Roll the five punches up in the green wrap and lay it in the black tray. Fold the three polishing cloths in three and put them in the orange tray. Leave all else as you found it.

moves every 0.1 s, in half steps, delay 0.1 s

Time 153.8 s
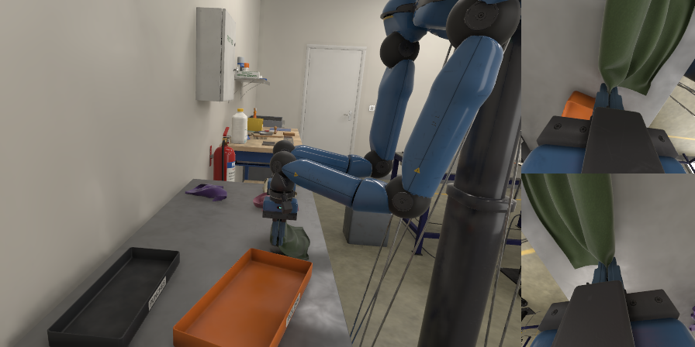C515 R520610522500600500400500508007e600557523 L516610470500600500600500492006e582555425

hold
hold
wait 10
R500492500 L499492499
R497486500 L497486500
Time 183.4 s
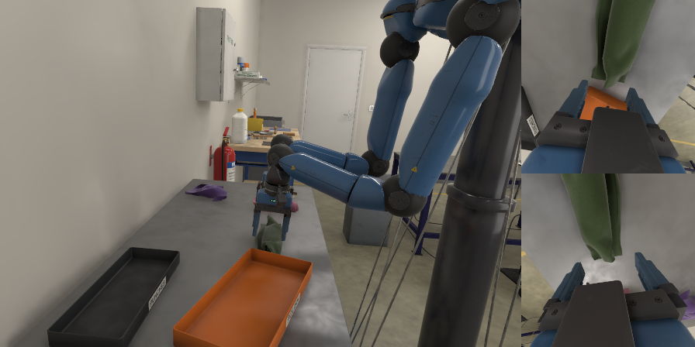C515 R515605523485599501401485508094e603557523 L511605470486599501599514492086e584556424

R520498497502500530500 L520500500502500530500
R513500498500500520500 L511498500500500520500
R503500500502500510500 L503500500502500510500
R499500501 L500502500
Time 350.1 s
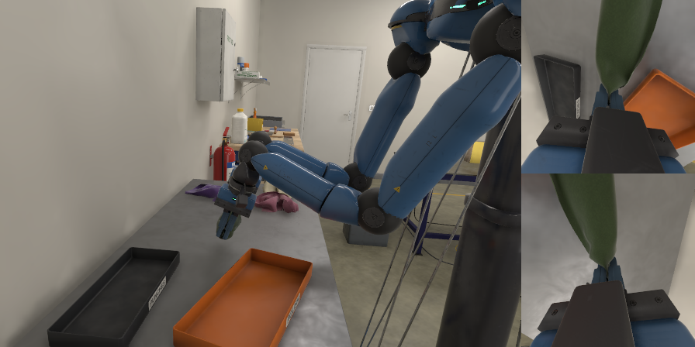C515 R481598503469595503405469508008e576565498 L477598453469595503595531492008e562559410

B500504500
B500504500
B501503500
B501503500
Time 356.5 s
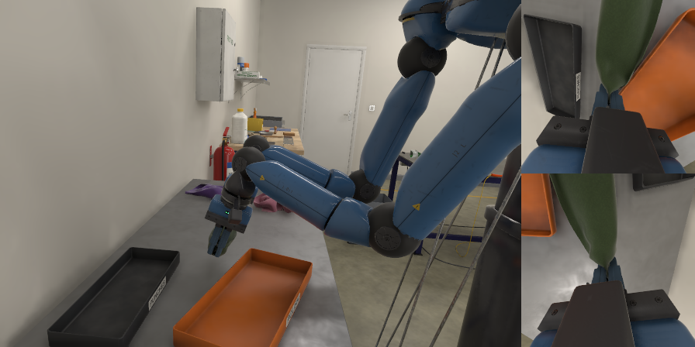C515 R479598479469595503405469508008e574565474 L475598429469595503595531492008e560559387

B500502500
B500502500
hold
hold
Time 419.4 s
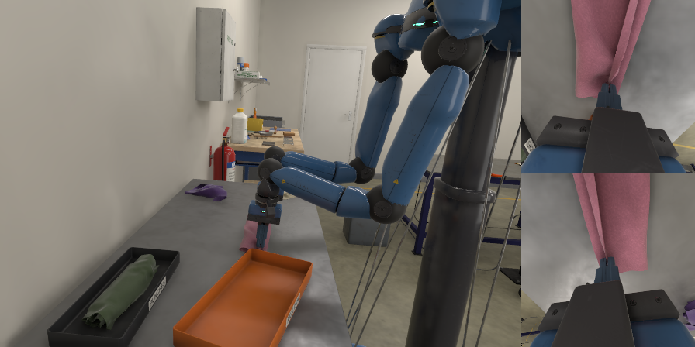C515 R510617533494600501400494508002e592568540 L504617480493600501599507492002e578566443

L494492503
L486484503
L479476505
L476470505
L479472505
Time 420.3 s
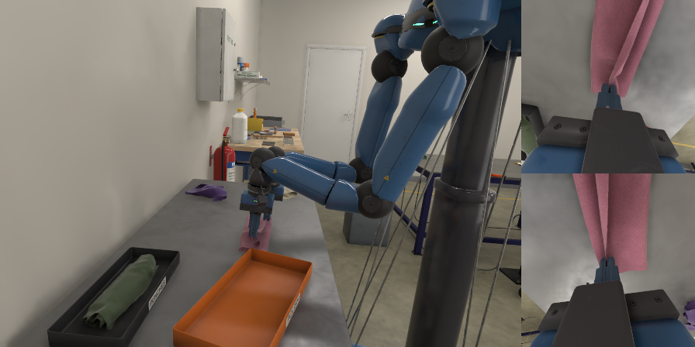C515 R510617533494600501400494508002e592568540 L498611482493600501599507492002e573565446

L511528497
L511526497
L508518497
L504510499
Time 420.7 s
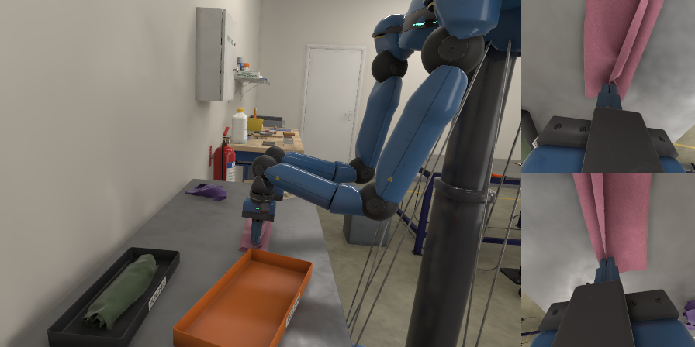C515 R510617533494600501400494508002e592568540 L500616481493600500599507492002e575565445

hold
hold
hold
R501500501500500506500 L507498498502502507500
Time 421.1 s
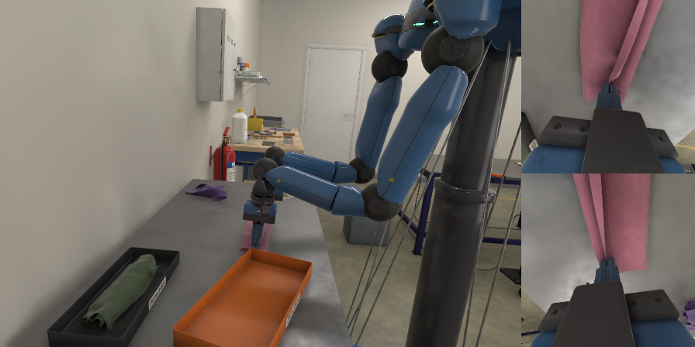C515 R510617533494600501400494508002e592568540 L500617481493600501599507492002e575565444

R501500501500500514500 L514498497502502516500
R503498500500500520500 L521498495502500524500
R504496499500502523500 L525498497502498530500
R506500500502502524500 L528500497501500531500
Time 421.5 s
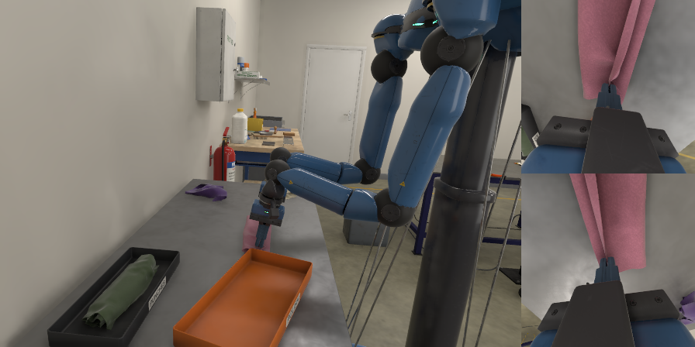C515 R510617533483599501402483508002e598568540 L504617481480598502598520492002e583567441

R504502499503500523500 L525502497502500530500
R501502499502500518500 L520504497502500524500
R500502500500500514500 L516504498502500518500
R501502501500500508500 L508502500502500510500
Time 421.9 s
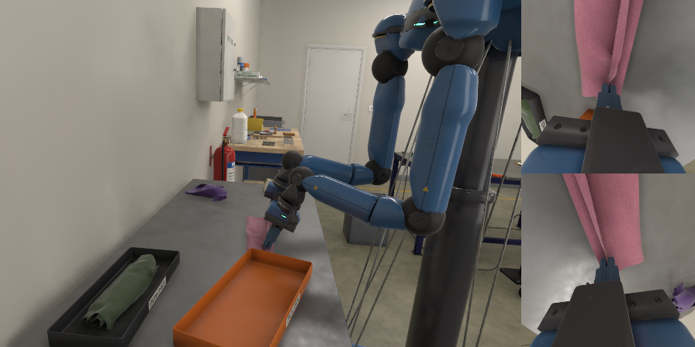C515 R511617533467595503406467508002e609568541 L509617480459591504591541492002e598568432

hold
R499500501
hold
R500500500
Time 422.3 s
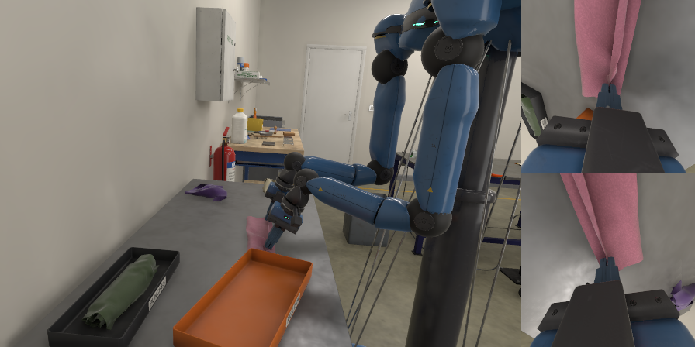C515 R511617533466594503406466508002e610568541 L510617480458591504590542492002e599568431

hold
R500500500500500500514 L500498500500500500514
hold
hold
L499500499
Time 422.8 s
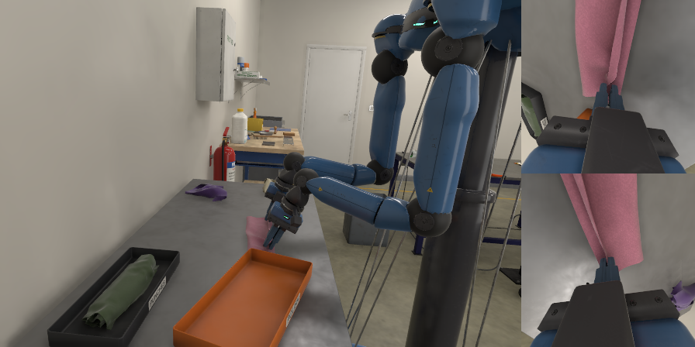C515 R511617533466594503406466508006e610568541 L510617480458591504590542492014e599568431

hold
hold
R504498499501500499500 L503498500499500499500
R510498498500500492500 L508498500498500490500
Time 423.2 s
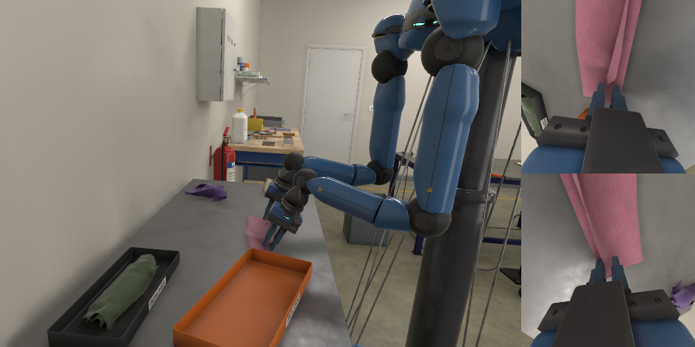C515 R511617533467594503406466508016e610568541 L510617480459591504591542492016e599568432

R518498498500498486500 L517498500498500482500
R521498498498500482500 L521498498498500476500
R518494498498500479510 L521494498498500473510
R514486500498500479500 L517486500497500472500
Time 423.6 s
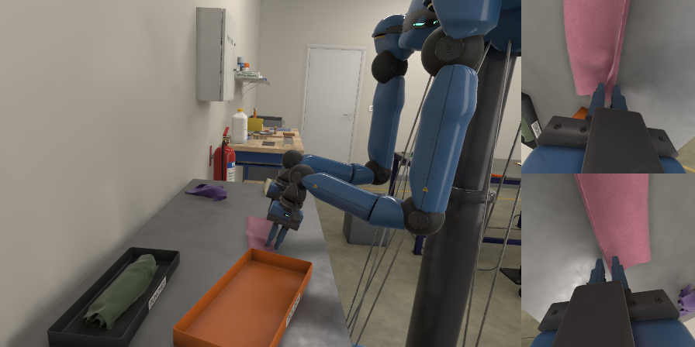C515 R515617533477597502403477508016e608568541 L513617480472596502595528492016e596569433

R508478500498500482500 L514480500498500473500
R506476500498500484500 L511478500498500476500
R506482500500500489500 L507482498498500484500
R503490500500500494500 L504490499498500493500
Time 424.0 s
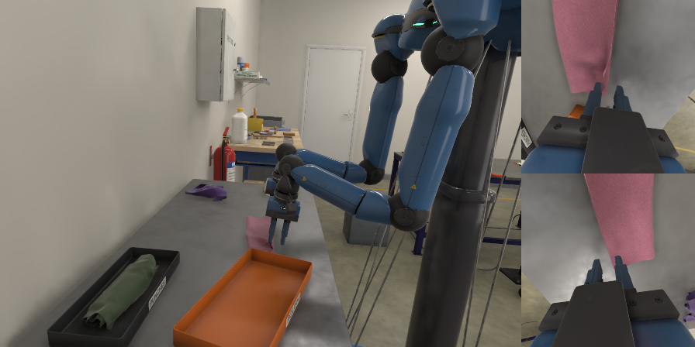C515 R517612533490600501401490508026e601568540 L516612479490600501599510491026e589568438

hold
hold
hold
hold
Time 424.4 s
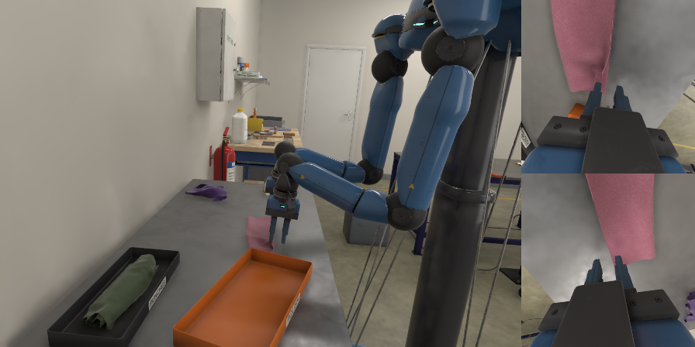C515 R517612533491600501401491508026e600568540 L516612479491600500599509491026e588568438

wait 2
R492504500501494501504 L493500496501498499500
R483506500500488503500 L484498490500498497500
R479508502500486503500 L480498486500500494500
R480512503501488504500 L480500486500500494500
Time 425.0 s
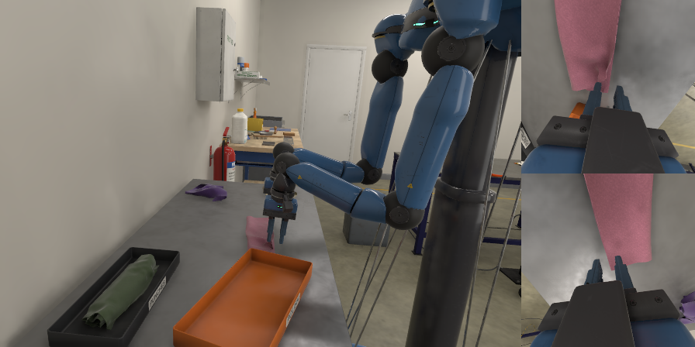C515 R514613533490599500401490502026e599568540 L514612478493600500599507492026e587568439

R486514503500492503500 L489504492500500494500
R494516500 L497510494500500494500
R499518499 L500516497499500496500
R500518500 L500518497499500496500
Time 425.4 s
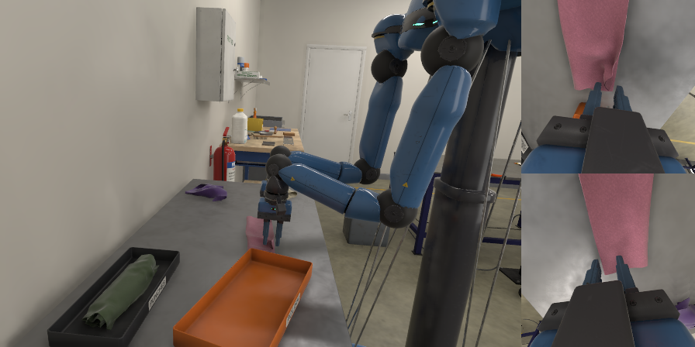C515 R512616533488599500401488497030e597568540 L512613476498600500600502492026e584567440

R499514501 L499516499
R499510501 L499514499500500497500
R499506499
hold
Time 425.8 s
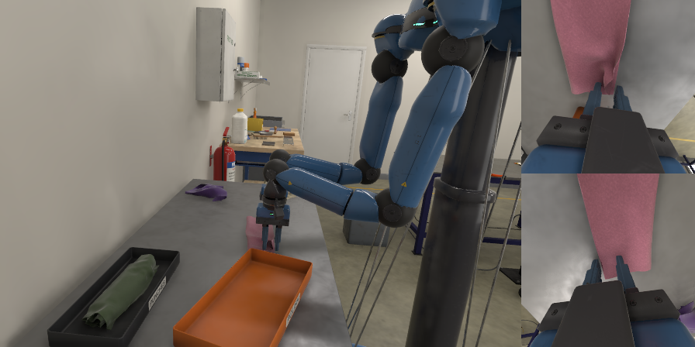C515 R511619533488599500401488498030e598568540 L512617476500600500600500492026e583567440

hold
L500500500500500500474
hold
hold
hold
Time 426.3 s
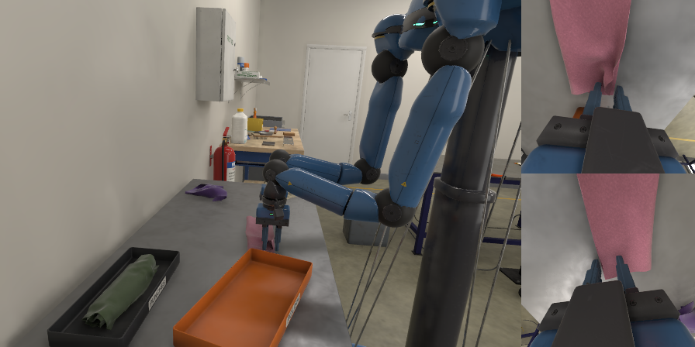C515 R511619533488599500401488497030e597568540 L512617476500600500600500492017e582567440

hold
hold
hold
R500502500
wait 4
L501500499500500503500
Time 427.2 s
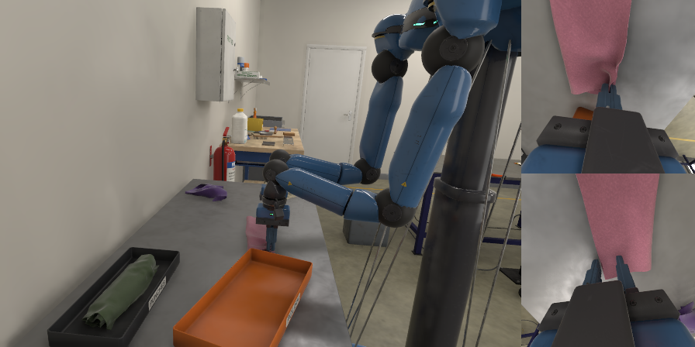C515 R511619533488599500401488497030e597568540 L512617476500600500600500492002e582567440

L501498496500500506500
L501498493502500510500
L503500491502500513500
L504500490502500516500
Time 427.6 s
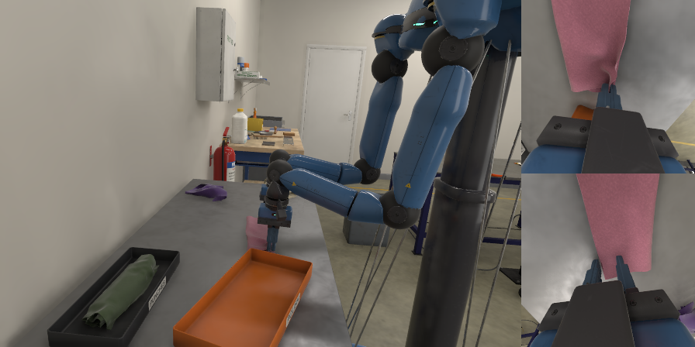C515 R511619533489599500401489497030e597568540 L512617475495600501600505492002e585568439

L503498491502500516500
L501500490502500521500
L501500490501500525500
L503500491502500524500
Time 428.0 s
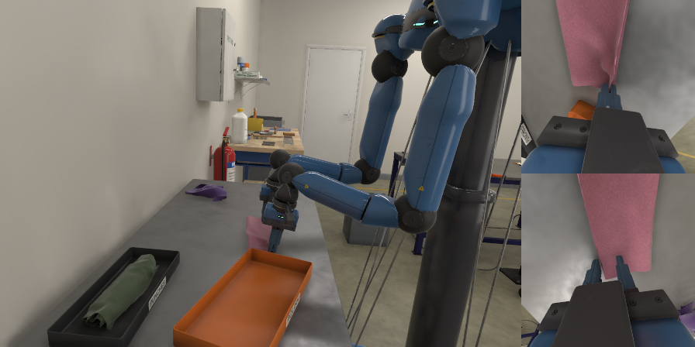C515 R511619533489599500401489497030e597568540 L513617473481598502598519492002e593568435

L503500494503500520500
L501500496500500511500
hold
L500500500500500500500
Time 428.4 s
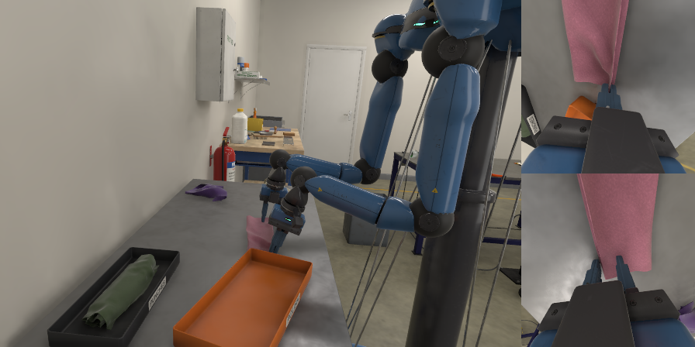C515 R511619533488599500401488497030e597568540 L513617471469595502595531492002e600568431

hold
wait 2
L500502500500500500514
hold
hold
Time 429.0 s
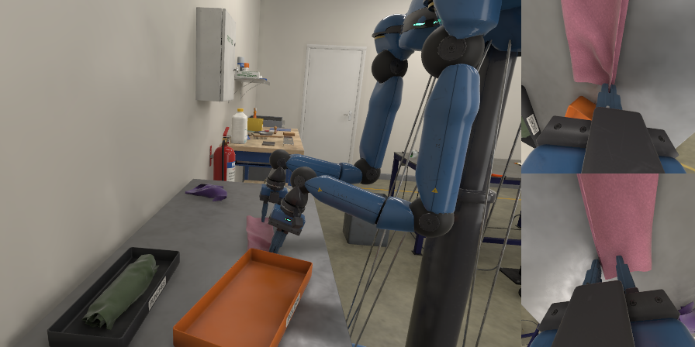C515 R511619533488599500401488497030e597568540 L513617471470595503595530492002e600568431

L500500500
L507500498501500499500
L516500498500500494500
L518498498500500492500
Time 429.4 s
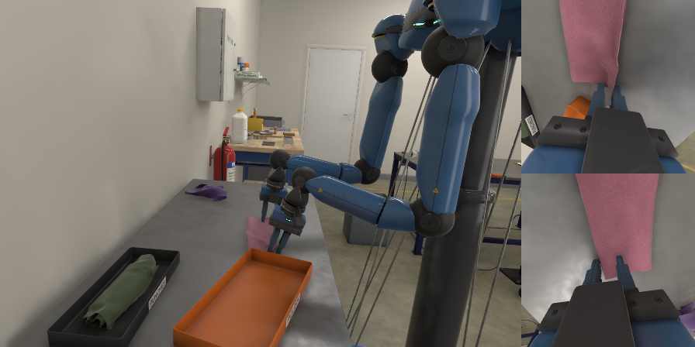C515 R511619533488599500401488497030e597568540 L515617471471596503595529492016e601568431

L516496501498500490520
L511492503498498487500
L506486508498496487500
L502482513500496489500
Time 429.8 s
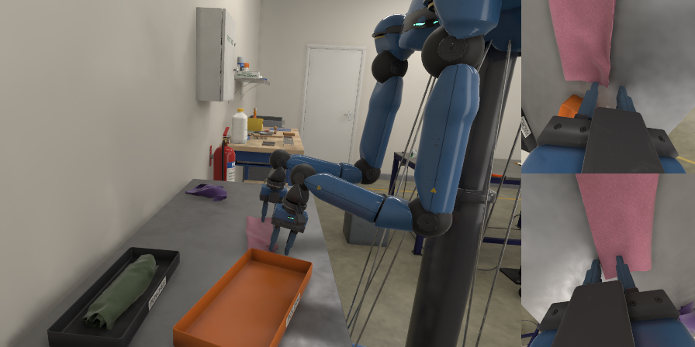C515 R511619533488599500401488497030e597568540 L517616472479598502597522493036e600568432

L499484518500496489500
L495492523500496492500
L489500526498496493500
L486504526500498494500
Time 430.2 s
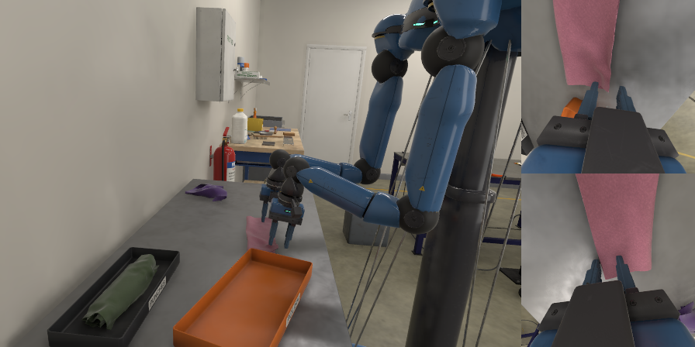C515 R511619533488599500401488497030e597568540 L516613477486599500599514496036e592568436

L488504521
L492502511501498499500
hold
L500500500500500500500
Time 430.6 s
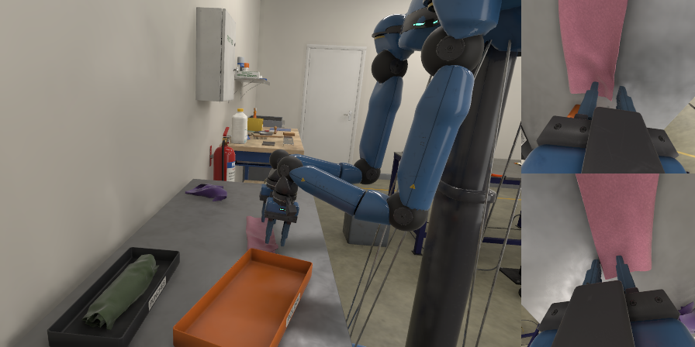C515 R511619533489599500401489497030e597568540 L514614480488599501599512498036e589568438

L500500500
hold
L497504500
L496508501500498497500
L494512500
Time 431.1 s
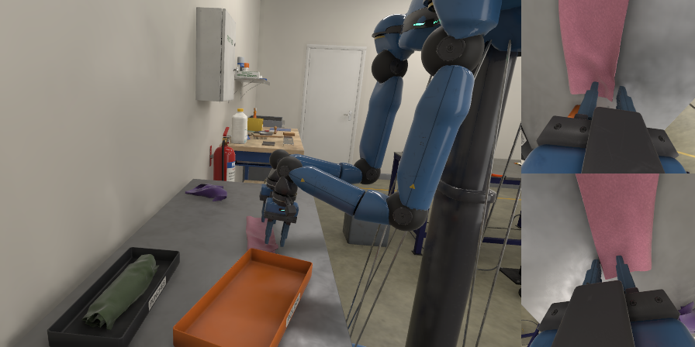C515 R511619533488599500401488497030e597568540 L514615480488599501599512497036e589568438

L494514500499498499500
L497518500499500499500
L500518500
L500512500
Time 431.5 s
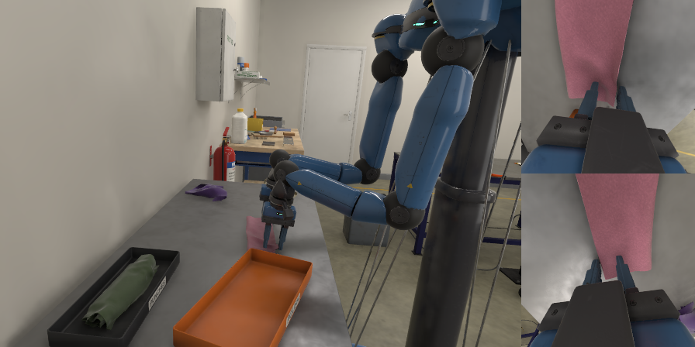C515 R511619533489599500401489497030e597568540 L513618480489599500599510498036e587568439

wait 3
L500502500
R500504500 L500504500
L500506500
R500502500500500500495 L500506500500500500496
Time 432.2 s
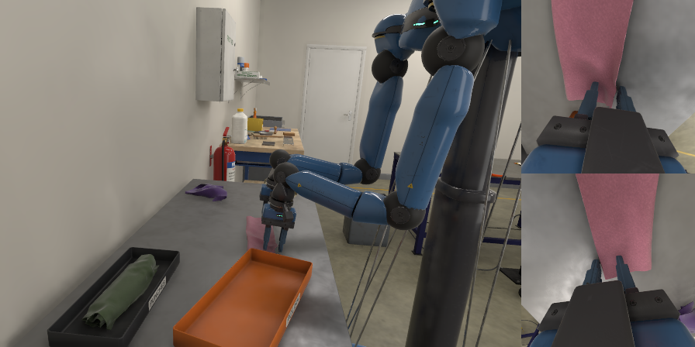C515 R511619533488599500401488497030e597568540 L513619480489599500599511498036e588568439

hold
R497502500500500500490 L497506500500500500491
R496502499500500500490 L494506500
R493502499500500500497 L489504500499498501493
hold
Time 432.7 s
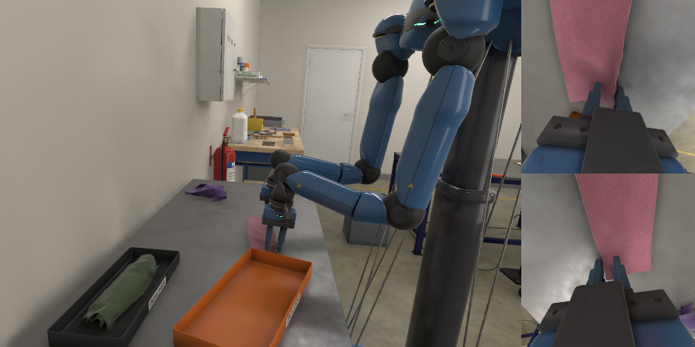C515 R511619533488599500401488497020e597568540 L513619480490600500599510498021e587568439

R493502502500500500493 L492504500500500500496
R493504502
R494504500500500500492 L494504500500500500495
R497502500 L496504499
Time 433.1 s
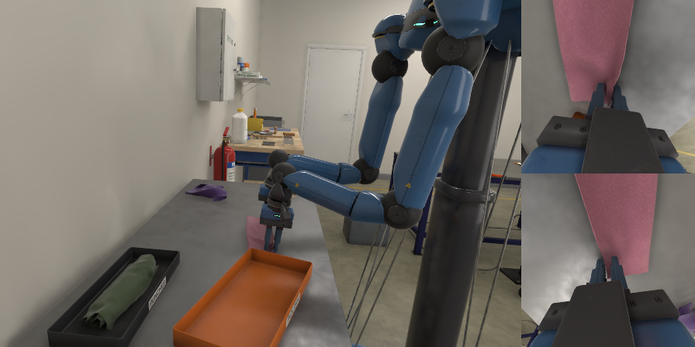C515 R510619533488599500401488497014e596568540 L512619480490599500599510498018e586568439

R497504500500500500497 L496506499500500500496
R497504500 L496506499
R497506500500502500497 L494506497500500500497
L494506497
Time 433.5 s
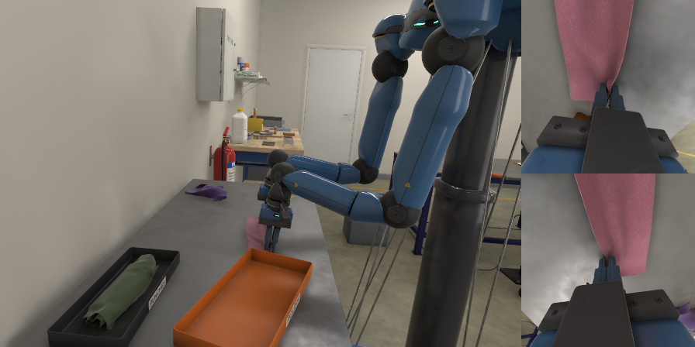C515 R509619533488599500401488497005e596568540 L511619480489599500599511498010e585568440

R496504501 L496506499
L496506499
R496506501 L494506497
hold
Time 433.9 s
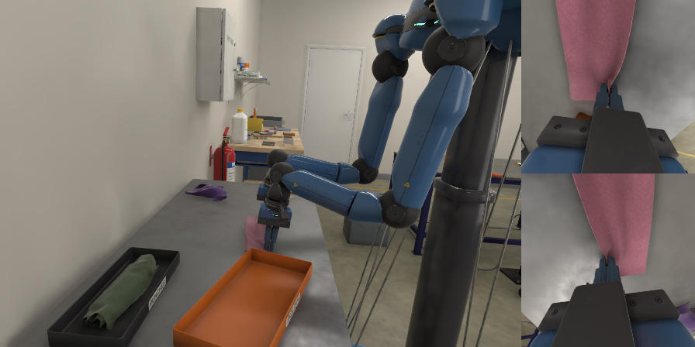C515 R509619533487599500401487498004e595568540 L510619480489599500599511498007e585568440

R499504501
hold
L499508499
R499506501
L500506497
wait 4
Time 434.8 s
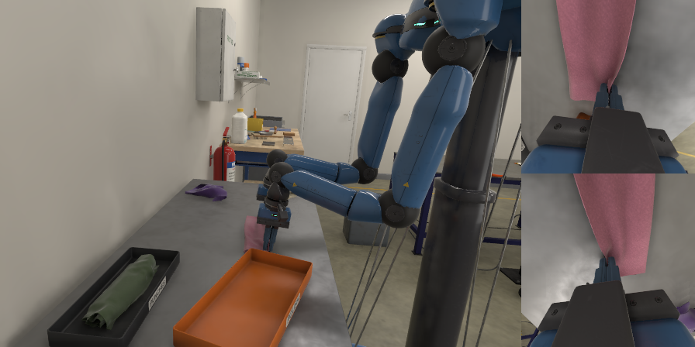C515 R508619533487599500401487498004e595568540 L510619480489599500599511498007e585568440

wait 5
R499498501 L499500499
R497490500 L497490497500500500500
R496478501 L496480499500500503500
R497470500501502501500 L497472500500498503500
R500474500500502503500 L499474501500498503500
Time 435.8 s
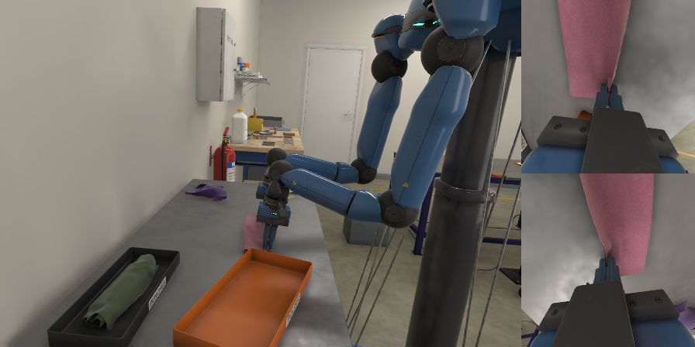C515 R508617533488599500401488498004e594568540 L509617480488599500599512498006e585568440

R500480500 L497480500
L499490499
R500496500
R500500500 L500500500
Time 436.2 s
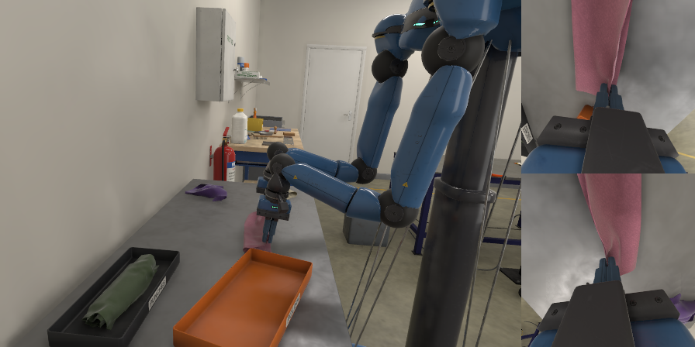C515 R508612533486599500401486499004e594568540 L509613480487599500599513499006e584567440

hold
hold
hold
hold
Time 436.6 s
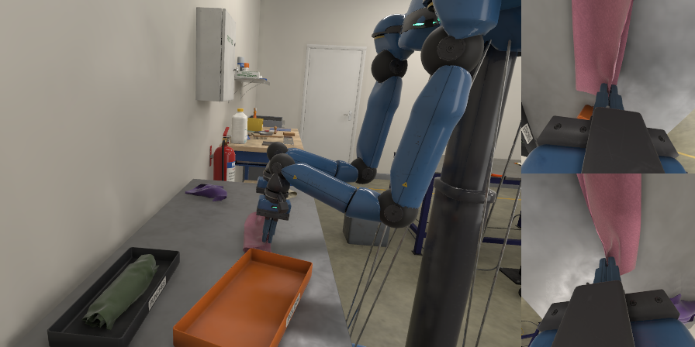C515 R508612533487599500401487499004e594568540 L509613480487599500599513499006e584567440

hold
L496508501500498497500
L493518502501496493500
L493522502501496493500
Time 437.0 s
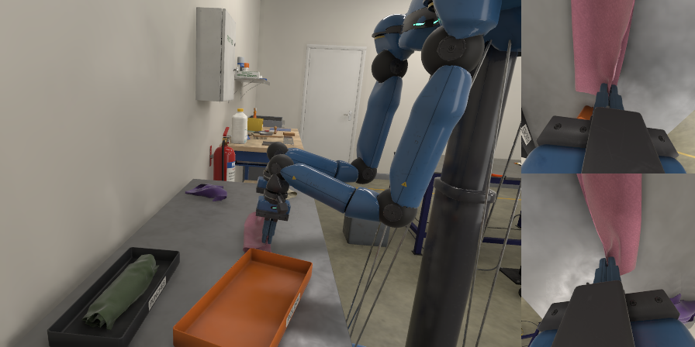C515 R508612533486599500401486499004e594568540 L508614480489599500599511500006e584567441

L496520501501498493503
L499510501500498494500
L503502500499498499511
L507500501500500500500
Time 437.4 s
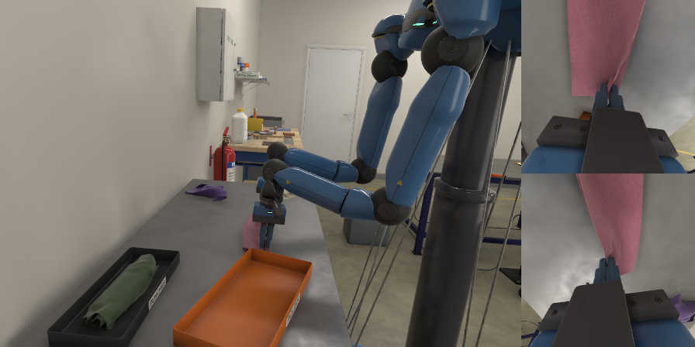C515 R508612533487599500401487499004e594568540 L507617480493600500600507502017e581567442

L511502500500500500508
L511500500500500500500
L510500501500500500509
L508500500
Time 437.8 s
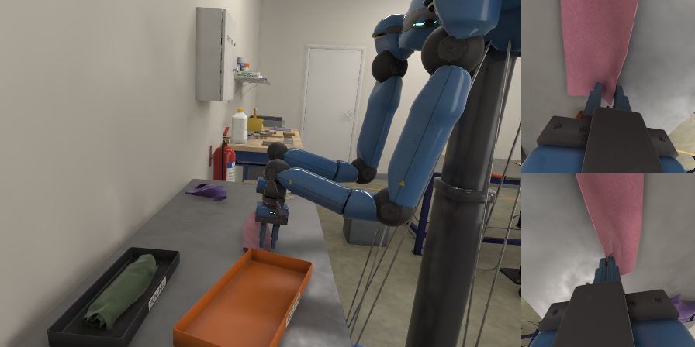C515 R508612533487599500401487499004e594568540 L510617480493600500600507502034e583567441

L506502500
L503504500
L503506500
L501506499
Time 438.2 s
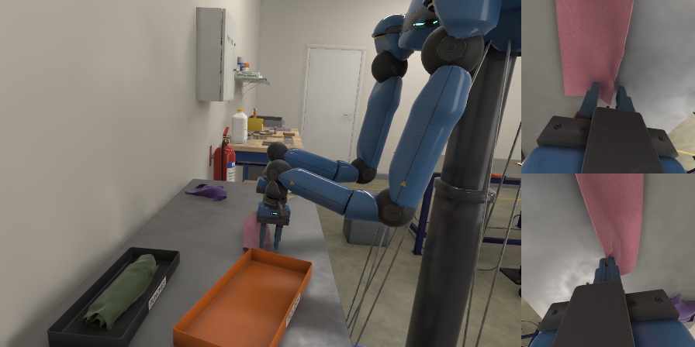C515 R508612533487599500401487499004e594568540 L510618480493600500600507502034e583567441

L500506500
hold
hold
hold
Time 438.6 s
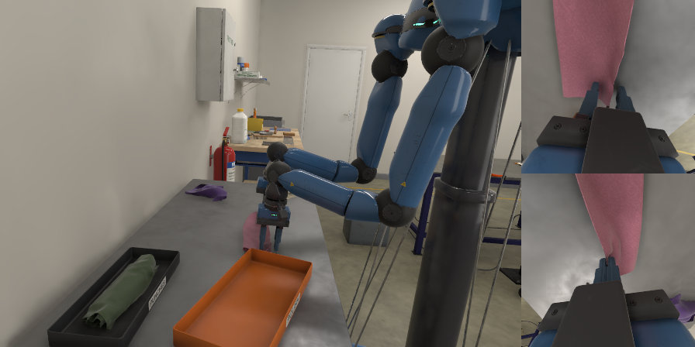C515 R508612533487599500401487499004e594568540 L510619480493600500600507502034e583567441

hold
L500502500
L500504500
L500506500
L500506500
L500506500
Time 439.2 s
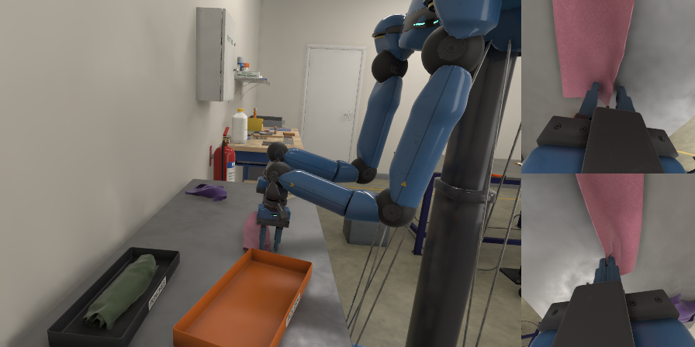C515 R508612533486599500401486499004e594568540 L510619480493600500600507502034e583567441

L500506500501500499496
L499506499
L497506500500500497491
L497506500
